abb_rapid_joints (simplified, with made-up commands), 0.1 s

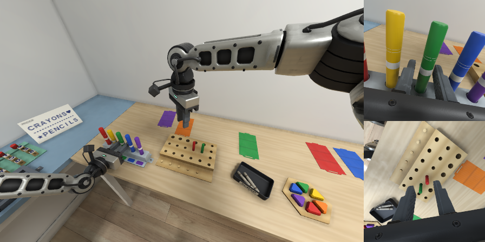R joints 109 4 -107 76 -68 81 -56, 460 31 231, 0 -1 -100, 83 56 0, 32. L joints 61 70 -118 106 -70 -53 -34, 470 304 71, 96 -23 -14, -23 -97 0, 31. Torso joints 433. Base. Head 5 40. Camera 125 7 515, 76 6 -64, 8 -100 0
T_ROB_R: MoveAbsJ [109.4,4.2,-106.8,76.5,-67.5,80.8,-56.2], v10, fine, tool0;
T_ROB_R: g_MoveTo 31.5;
T_ROB_L: MoveAbsJ [60.8,69.9,-118.0,106.3,-69.8,-52.7,-34.1], v10, fine, tool0;
T_ROB_L: g_MoveTo 30.8;
Set_torso [432.8];
Set_base [0.0,0.0,0.0];
Set_head [4.6,40.2];

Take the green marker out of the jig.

T_ROB_L: g_MoveTo 0.0;
Set_base [-0.1,0.0,0.0];
